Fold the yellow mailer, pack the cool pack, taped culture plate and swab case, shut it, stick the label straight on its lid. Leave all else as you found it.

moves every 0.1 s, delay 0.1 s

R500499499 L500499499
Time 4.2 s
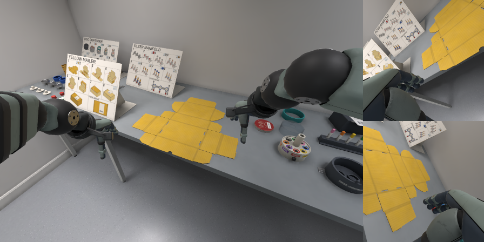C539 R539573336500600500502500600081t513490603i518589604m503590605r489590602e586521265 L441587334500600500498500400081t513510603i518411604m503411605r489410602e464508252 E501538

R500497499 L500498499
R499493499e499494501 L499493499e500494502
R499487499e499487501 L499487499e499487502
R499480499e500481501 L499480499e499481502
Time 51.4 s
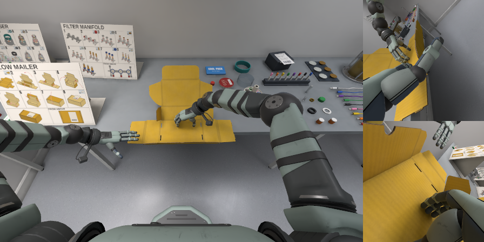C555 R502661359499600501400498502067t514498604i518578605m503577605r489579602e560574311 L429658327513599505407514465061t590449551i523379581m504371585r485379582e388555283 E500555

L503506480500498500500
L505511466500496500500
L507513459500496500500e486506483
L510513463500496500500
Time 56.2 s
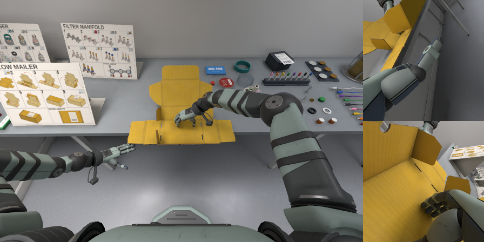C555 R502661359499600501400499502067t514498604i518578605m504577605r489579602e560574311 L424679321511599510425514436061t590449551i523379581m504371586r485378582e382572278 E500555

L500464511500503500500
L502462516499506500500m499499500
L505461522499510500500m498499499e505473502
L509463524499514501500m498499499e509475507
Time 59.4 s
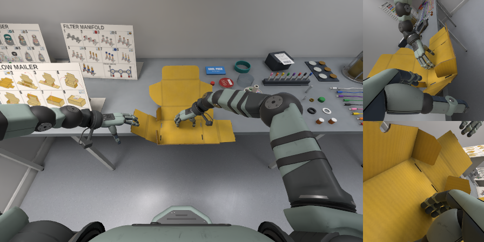C555 R502661359499600501400499502067t514498604i518578605m503577605r489579602e560574311 L440633333512599507414514450081t539503603i518407603m504407605r489401599e386542274 E500555

Lt492503499
R503509496 L508499504500497501500t494501500r500503501
R502498496 L525495512499491502500t495500500
R502484496499501501500 L541492519497486503500
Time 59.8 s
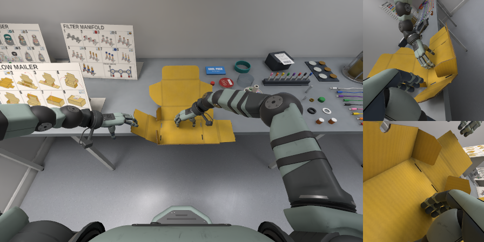C555 R503661359499600501400499502067t514498604i518578605m503577605r489579602e560574311 L441633334512599507415514449081t516511603i518411604m504410605r490410602e387541274 E500555

R505469496499502502500t500501500e516479498 L550490521497484504500
R511458497500503502500e524474495 L550491520498484504500
R519455496500504502500 L549495517498484503500
R526461497500504503500 L549502516498484502500
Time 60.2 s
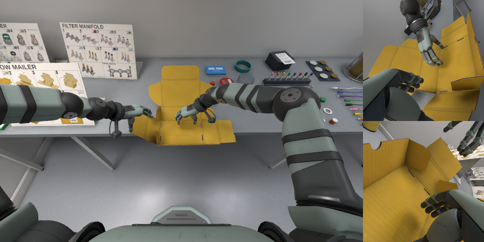C555 R504651356497600500400497505066t513500604i518578605m503579605r489579602e566566308 L458630341505600505427507432081t513510603i518411604m504410605r489410602e400535284 E500555

R534476499500504503500 L549509515498485502500
R540492501500504503500 L547515514499486501500
R544502502500504502500 L544520512499487501500
R547506502500504502500 L537526509499489501500
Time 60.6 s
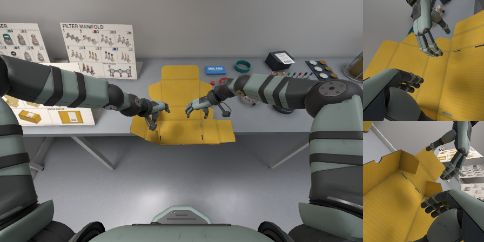C555 R517640357493600501401493511066t513500604i518578605m503579605r489579602e578559303 L477633348502600503443503418081t513510603i518411604m504410605r489410602e421534297 E500555

R547508502501504502500 L526533505500493500500
R546509502501504502500 L515539502500496500500
R546509502500504502500 L506544500500498500500e512538516
R545508502500504501500 L501541500
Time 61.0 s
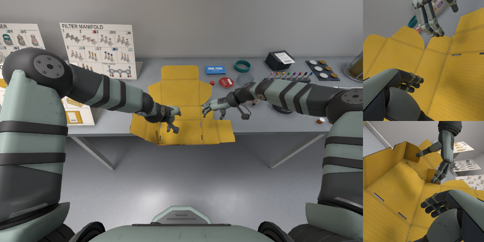C555 R536643358490599502402490516066t513500604i518578605m503579605r489579602e588561298 L489646350501600501453502412081t513510603i518411604m504410605r489410602e436544305 E500555

R545508502500504501500 L498534500
R546508501500504502500 L499526499
R547508502501504502500 L499520499
R539507501501503501500 L499514499
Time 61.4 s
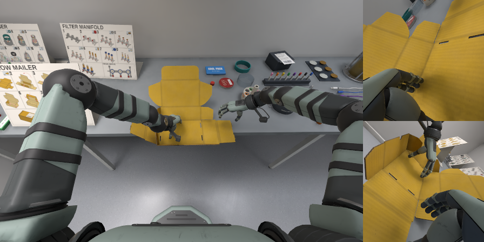C555 R556647359488599503403487522066t513500604i518578605m503579605r489579602e595565294 L490662351501600501453501411081t513510603i518411604m504410605r489410602e439557309 E500555

R522504501500502501500
hold
R498501502 L497511498
R498501501500500499500 Lt501498501m501498501
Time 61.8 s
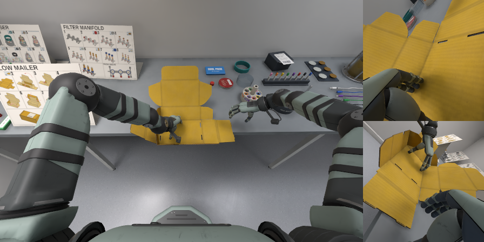C555 R566649361486599504404485525066t513500604i518578605m503579605r489579602e597569294 L490663353501600504454504411081t512512603i518411604m503412604r489410602e439559311 E500555

R499500500 Lt501497501m500497501
hold
Lt501496501m500496501
Lm501496502
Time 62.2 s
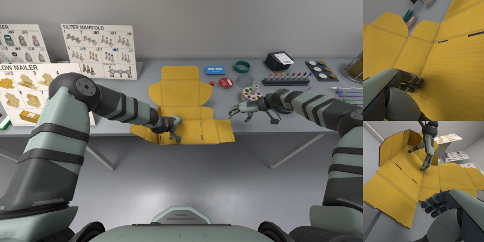C555 R566649361486599504404486525066t513500604i518578605m503579605r489579602e597569294 L490663353501600504454504411081t512513602i518411604m503412604r489410602e439559311 E500555

Lt502495502
R498500502 Lm501495502
R497500503 Lt502495502
Lt502495502
Lm500494500
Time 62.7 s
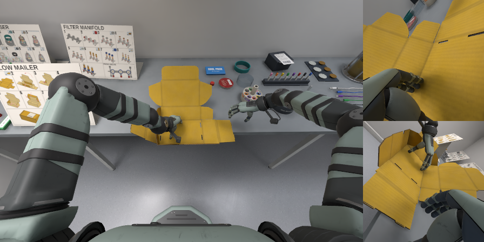C555 R566649362487599504404486525066t513500604i518578605m503579605r489579602e597569295 L490662353502600505454505411081t513511603i518411604m504412606r489410602e439559311 E500555

Lt501495502
hold
Rt513511500i500501501m500511500r500507500
Rt519524499i501517495m500518497r499516497 Lm500494499
Rt517525500i502517495m500518497r498517495 Lm500493499
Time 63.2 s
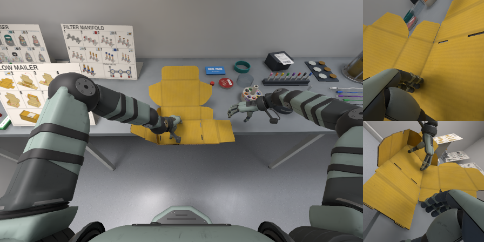C555 R566649362487599504404486525063t524509605i518583605m503588605r489587602e597569295 L490662353502600504454505411081t513511603i518411604m503411606r489410602e439559311 E500555

Rt514522498i503517494m500518494r498517493 Lt502495502
Rt511513498i503516492m500517493r498516492
Rt510507497i502514492m500517492r498516490 Lt502494502
Rt509503497i501511492m500513493r498512492
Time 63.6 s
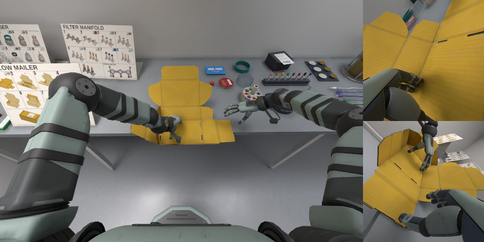C555 R566649361486599504404486525065t540530603i521605596m503610597r487608592e597569294 L490663352501600503454503411081t512512603i518411604m503406604r489410602e439559311 E500555

Rt508501497i501509492m500509495r499509494 Lt502493502m500500501
Rt507501498i501508493m500507496r499506496 Lm500501501
Rt510501496i501510490m500506497r500505496 Lm500502501
Rt517503490m500505497r500505496 Lm500503502
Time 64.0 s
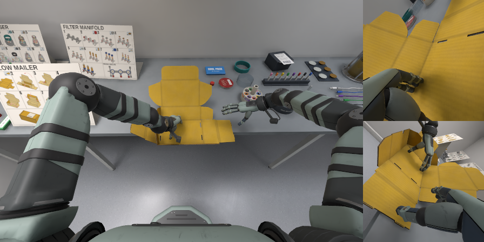C555 R566649361487599504404486525074t549531600i522615587m503621592r485618586e597569294 L490663352501600503454503411081t512512603i518411604m503406604r489410602e439558311 E500555

Rt520505487m500505496 Lt502492503m500504502
Rt519506484i500504495m500505495 Lt502491503m500505502
Rt517507482
R499501502t515509481 Lt502491503m500506502
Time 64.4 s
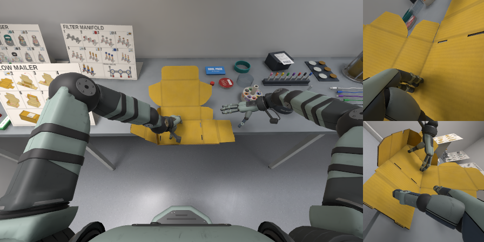C555 R566649361487599504404486525074t572537584i522620583m503627587r485622582e597569294 L490663353501600503454504411081t513512603i518411604m503406604r489410602e439559311 E500555

R497509513500504500500t512509480r500500499 Lm500507502
R495519526500509500500t509509482 Lm500508502
R494526533500510500500t505506487r500501498 Lt502491503m500509502
R491528532500508500500t503504491i500501499r499503496
